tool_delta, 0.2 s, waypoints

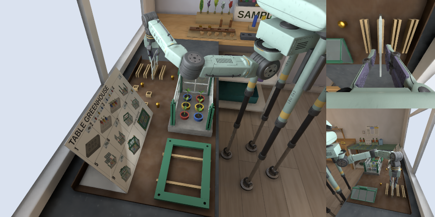R -68 632 1105, 3 98 17, -98 0 20, 24. Base. Camera 750, -2 69 72, 100 2 0

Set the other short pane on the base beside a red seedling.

R503500517500500500500
